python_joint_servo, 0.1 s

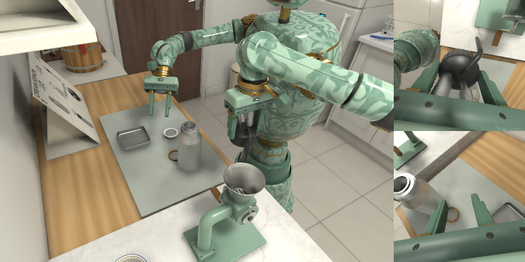R joints 87 11 -73 84 -120 66 -19, 556 123 186, 24 69 -68, 94 -33 -1, 42. L joints -15 107 47 119 -110 126 -81, 364 368 270, -1 0 -100, 98 19 -1, 68. Torso joints 301. Base. Camera 632 846 694, -22 -74 -63, -97 26 3
right.servo_j([1.527, 0.198, -1.273, 1.470, -2.086, 1.149, -0.331])
right.gripper.move(0.042)
left.servo_j([-0.260, 1.867, 0.812, 2.082, -1.912, 2.196, -1.422])
left.gripper.move(0.068)
torso.move(0.301)
base.move(0.000, 0.000, 0.000)

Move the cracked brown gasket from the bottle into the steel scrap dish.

right.servo_j([1.485, 0.182, -1.283, 1.402, -1.967, 1.141, -0.564])
right.gripper.move(0.066)
left.servo_j([-0.258, 1.868, 0.813, 2.082, -1.911, 2.197, -1.423])
left.gripper.move(0.058)
